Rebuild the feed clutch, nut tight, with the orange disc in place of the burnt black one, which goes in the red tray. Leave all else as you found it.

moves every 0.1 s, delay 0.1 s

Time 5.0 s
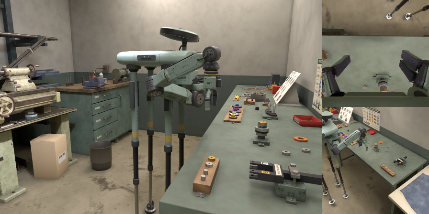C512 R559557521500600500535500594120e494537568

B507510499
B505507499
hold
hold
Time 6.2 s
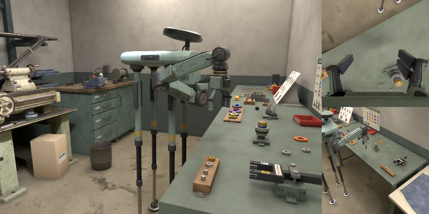C512 R572558521500600500584500554101e503530567

R547503488500551500460e535494476
R548502488499551500460e537496476
R549502488499551500500e539498477
R549502488499551500500e540497480
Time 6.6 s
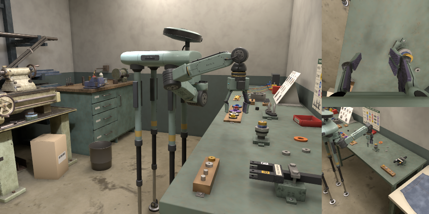C512 R590559516499600500600501494069e514528560

R548503489499551499500e540499482
R544503490499550499500e537500485
R539502490499549500500e536501487
R527501493499546500500
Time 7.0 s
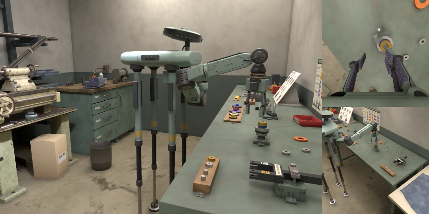C512 R611560512499600500564501423052e535527551

R517501496499542499500e514501496
R507500498499529499500
R504500499500516499500
R501500500500507500500
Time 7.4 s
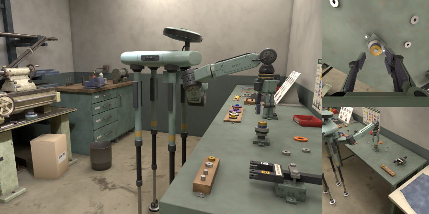C512 R615560511500600500527500404052e539527550

R500500500
hold
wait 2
R500512500
R501522500
